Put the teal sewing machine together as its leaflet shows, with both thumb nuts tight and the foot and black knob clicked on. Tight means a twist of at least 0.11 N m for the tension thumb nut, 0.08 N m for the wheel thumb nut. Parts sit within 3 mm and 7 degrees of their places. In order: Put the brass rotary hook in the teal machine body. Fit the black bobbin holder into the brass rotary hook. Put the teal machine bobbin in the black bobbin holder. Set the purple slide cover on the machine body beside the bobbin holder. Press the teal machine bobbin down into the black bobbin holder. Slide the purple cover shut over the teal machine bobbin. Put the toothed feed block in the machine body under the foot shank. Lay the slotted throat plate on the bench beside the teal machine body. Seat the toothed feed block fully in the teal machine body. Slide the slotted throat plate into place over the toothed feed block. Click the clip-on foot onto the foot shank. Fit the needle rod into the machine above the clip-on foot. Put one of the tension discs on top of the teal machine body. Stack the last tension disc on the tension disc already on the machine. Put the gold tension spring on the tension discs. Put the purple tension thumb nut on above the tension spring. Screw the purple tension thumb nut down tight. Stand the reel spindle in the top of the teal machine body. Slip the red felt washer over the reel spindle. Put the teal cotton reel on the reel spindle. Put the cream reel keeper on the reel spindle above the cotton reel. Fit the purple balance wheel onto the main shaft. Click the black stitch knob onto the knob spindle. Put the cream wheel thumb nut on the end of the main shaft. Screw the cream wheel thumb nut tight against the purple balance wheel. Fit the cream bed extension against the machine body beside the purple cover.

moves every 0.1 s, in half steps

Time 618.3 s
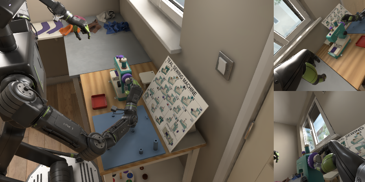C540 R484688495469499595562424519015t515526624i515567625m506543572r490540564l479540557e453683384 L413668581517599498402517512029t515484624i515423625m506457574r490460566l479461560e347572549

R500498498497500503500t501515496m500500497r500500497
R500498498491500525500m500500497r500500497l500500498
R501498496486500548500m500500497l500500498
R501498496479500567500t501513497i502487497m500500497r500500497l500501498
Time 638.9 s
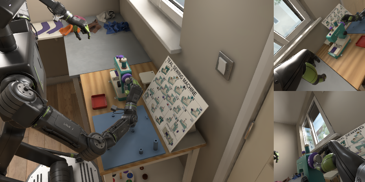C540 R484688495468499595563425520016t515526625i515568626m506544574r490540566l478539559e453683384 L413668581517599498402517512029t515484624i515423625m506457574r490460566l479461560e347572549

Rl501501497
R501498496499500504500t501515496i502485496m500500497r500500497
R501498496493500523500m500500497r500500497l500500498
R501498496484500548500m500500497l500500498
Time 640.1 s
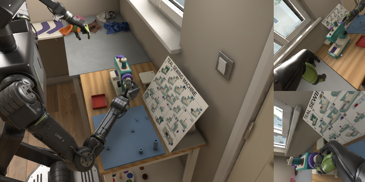C540 R485688496469498595584547528014t514526624i515567625m507544564r490541557l478541552e443690376 L413668581517599497402517512029t515484624i515423625m506457574r490460566l479461560e347572549

R501500496472500584500
R499500496472500584500
R499500496472498584500r500501499
R500500498474498584500
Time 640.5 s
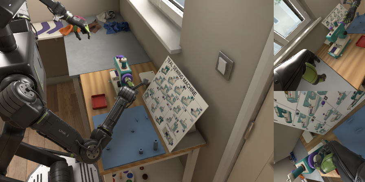C540 R485688496470498595537592513015t515526624i515567625m507545562r490542556l478542551e450686383 L413668581517599497402517512029t515484624i515423625m506457574r490460566l479461560e347572549

R501500496474498582500
R499500496472498584500
R499498496472498584500
R501498496474500584500
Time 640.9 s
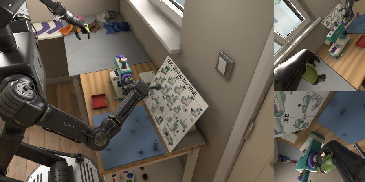C540 R485689496470499595475597493014t515527624i515567625m507545562r490543556l478542551e457679394 L413668581517599498402517512029t515484624i515423625m506457574r490460566l479461560e347572549

R499500496474500584500
R499498496474498582500t503512497i501488497
R497498497476498573500t505514497i501487497e522456552
R497498497481498559500t506515497
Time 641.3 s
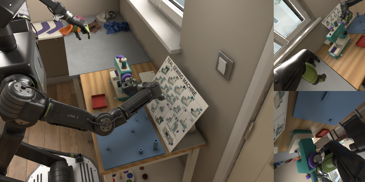C540 R485689496470499595425562477014t511527624i516566625m507545562r490543556l478542551e461671405 L413668581517599498402517512029t515484624i515423625m506457574r490460566l479461560e346572549

R499496496490500535500t508515497
hold
R497496497500500502500
Rt511515496
R498496498t508511497i500490497
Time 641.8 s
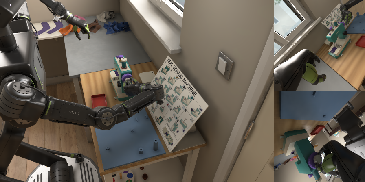C540 R485689496470499595417549474014t510527624i516566625m507545562r490543556l478542551e462669409 L413668581517599498402517512029t515484624i515423625m506457574r490460566l479461560e346572549

Rt503504499i500497499
Rt500499500i500501500
Rt500497500i500503500
Rt500495500i500505500
Rt503493500i499506500m500499505r500500503l501498503
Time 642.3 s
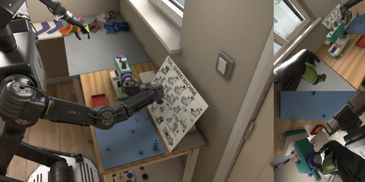C540 R485689496470499595417549474020t510523624i516571625m507545562r490543556l478542551e462668409 L413668581517599498402517512029t515484624i515423625m506457574r490460566l479461560e346572549

Rt504496501i499505500m500499506r500499504l500499503
Ri499501500m500500506r500498507l500499504
Rt503500500m500500506r500499504l500499502
Rt502501500m500500506r500500504l501498504
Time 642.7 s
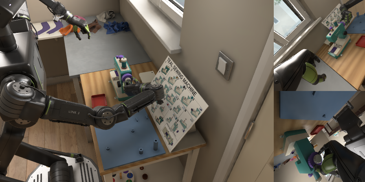C540 R485689496470499595417549474024t514520624i515573625m507544570r490541562l478540555e462668409 L413668581517599497402517512029t515484624i515423625m506457574r490460566l479461560e346572549

Rr500500502l501499504
Rr500500502
Rr500500502l500500502
R499498494r500500502
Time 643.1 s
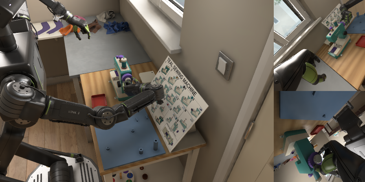C540 R485689496470499595417549474023t515520624i515573625m507544574r490541565l479539559e462668409 L413668581517599497402517512029t515484624i515423625m506457574r490460566l479461560e346572549

R505498477r500499501e509496477
R511496459500500498500e516492463
R513490448498492489500e521480461
R511484447494484482500e525466471
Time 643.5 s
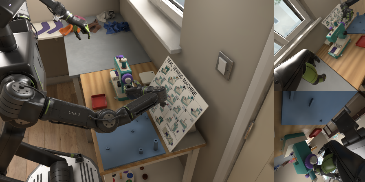C540 R487688487466502594420553470023t515520624i515573625m507544574r490540566l478539559e465667402 L413668581517599498402517512029t515484624i515423625m506457574r490460566l479461560e346572549

R511482451491480476500e529460480
R509480457491476474500e524454485
R507480459491476474500e521458486
R507478459491476474500
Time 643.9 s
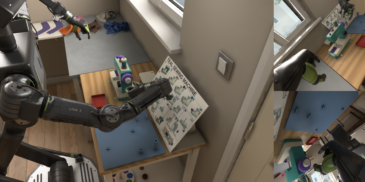C540 R489685478453516587438564454023t515520624i515573625m507544574r490540566l478539559e470658397 L413668581517599497402517512029t515484624i515423625m506457574r490460566l479461560e346572549

R507480457491476474500
R505478456491478474500e515462479
R506480454489478473500e516456475
R506480454489476473500e513454476
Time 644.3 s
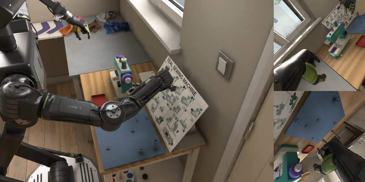C540 R490682470445531577458570442023t515520624i515573625m507544574r490540566l478539559e474650392 L413668581517599498402517512029t515484624i515423625m506457574r490460566l479461560e346572549

R504480454491476474500e514452474
R504480454491478474500e511454470
R502482451491478474500e509452467
R503482449491476474500e507454469
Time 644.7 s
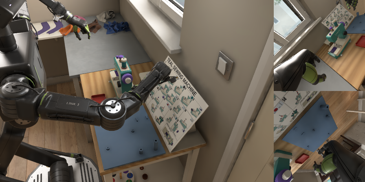C540 R491679458440550563487572431023t515520624i515573625m507544574r490540566l478539559e476639385 L413668581517599497402517512029t515484624i515423625m506457574r490460566l479461560e346572549

R503482449491476474500e503450466
R503482449491476474500e500450463
R503482447491478474500e498452463
R502482445489478473500e494462462
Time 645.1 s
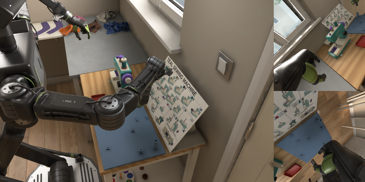C540 R492676446442565549514567427023t515520624i515573625m507544574r490540566l478539559e476629377 L413668581517599497402517512029t515484624i515423625m506457574r490460566l479461560e347572549

R502482443490476471500e491464457
R502484443491476474500e489460457
R502484441491478474500e487462456
R501484439491478474500e485472456
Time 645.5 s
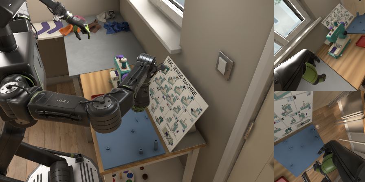C540 R493673433450580534539556427023t515520624i515573625m507544574r490540566l478539559e474621367 L413668581517599497402517512029t515484624i515423625m506457574r490460566l479461560e346572549

R501484437491478474500
R501482437491478474500
R500482434489476473500
R500484433489476473500
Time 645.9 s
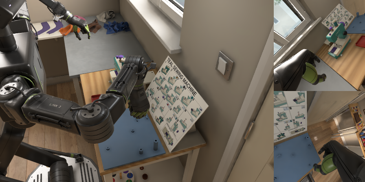C540 R494671421461589522559543432023t515520624i515573625m507544574r490540566l478539559e469617356 L413668581517599498402517512029t515484624i515423625m506457574r490460566l479461560e347572549

R503484429491478474500
R503482427491478474500
R502480425491478474500
R503480421491478474500e448498436
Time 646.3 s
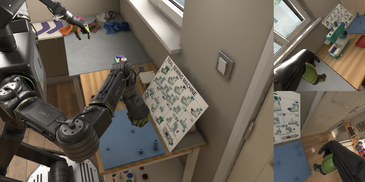C540 R496667403480597510579522443023t515520624i515573625m507544574r490540566l478539559e460617342 L413668581517599497402517512029t515484624i515423625m506457574r490460566l479461560e347572549

R505480419491478474500e441500434
R506476417489478473500
R506474413489478473500
R509474412491476474500
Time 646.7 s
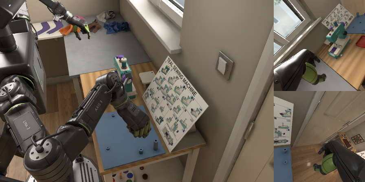C540 R498663387496600501589504455023t515520624i515573625m507544574r490540566l478539559e446619327 L413668581517599497402517512029t515484624i515423625m506457574r490460566l479461560e347572549

R511474410491478474500
R512474417491480476500
R512486437494484480500
R509500459497488487500
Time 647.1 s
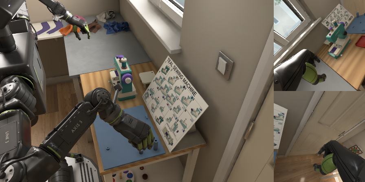C540 R501658368516599496594484470023t515520624i515573625m507544574r490540566l478539559e427625316 L412668581517598498402517512029t515484624i515423625m506457574r490460566l479461560e347572549

R506504481497494493500
hold
hold
hold
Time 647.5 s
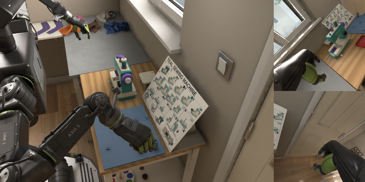C540 R502659367517598496594482472023t515520624i515573625m507544574r490540566l478539559e424626315 L413668581517599498402517512029t515484624i515423625m506457574r490460566l479461560e347572549

hold
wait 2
R502500502
hold
hold
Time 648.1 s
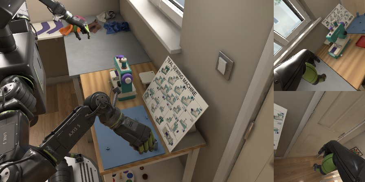C540 R502659367517598496594482472023t515520624i515573625m507544574r490540566l478539559e424626315 L413668581517599498402517512029t515484624i515423625m506457574r490460566l479461560e347572549

hold
hold
L502498500498496500500
L506496501492490498500
L512496501488486497500
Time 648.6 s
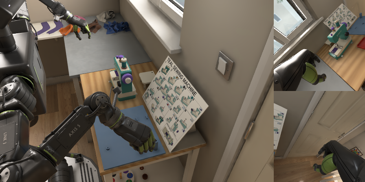C540 R502659367517598496594482472023t515520624i515573625m507544574r490540566l478539559e424626315 L413668581518598495402518507029t515484624i515423625m506457574r490460566l479461560e347572549

L516494501485480495500
L520490502477472493500
L524488503471466492500
L529488506467460491500e494510509
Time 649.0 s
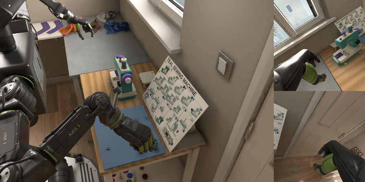C540 R502659367517598496594482472023t515520624i515573625m507544574r490540566l478539559e424626315 L419666581525595482404522481029t515484624i515423625m506457574r490460566l479461560e347573550

L531486509461454490500e492512510
L532484511455450488500e494512509
L534482513450448487500e496512509
L535480516444444484500
